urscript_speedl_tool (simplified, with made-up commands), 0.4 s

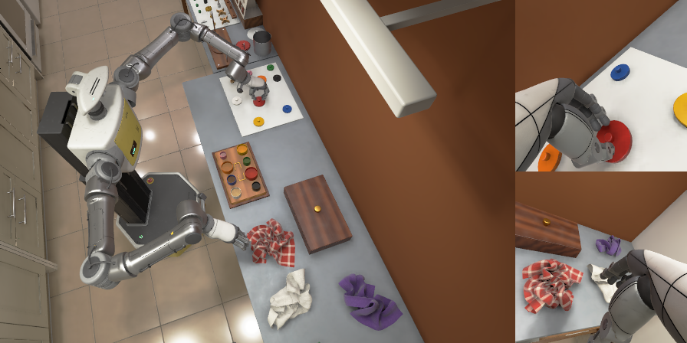R -144 1250 377, 0 100 0, 96 0 -27, 104, tips 9 -10 133, 25 112 135, 7 113 135, -11 113 131. L -42 1469 1202, 0 100 0, -98 0 -20, 26, tips 15 -30 134, 26 -71 135, 7 -72 135, -11 -44 71. Base. Camera 2366, -3 89 46, 100 3 0

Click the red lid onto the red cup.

right: speedl(in_tool([0.000, 0.000, 0.000, 0.00, 0.00, 0.00]), a=5)
right: rq_move(0)
right: set_thumb([0.000, 0.000, 0.000])
right: set_index([0.000, 0.000, 0.000])
right: set_middle([0.000, 0.000, 0.000])
right: set_ring([0.000, 0.000, 0.000])
left: speedl(in_tool([0.001, 0.000, 0.032, 0.00, 0.00, 0.00]), a=5)
left: rq_move(204)
left: set_thumb([0.001, -0.015, -0.003])
left: set_index([0.000, 0.007, -0.001])
left: set_middle([-0.001, 0.009, -0.002])
left: set_ring([0.000, 0.000, -0.005])
set_base([0.000, 0.000, 0.000])
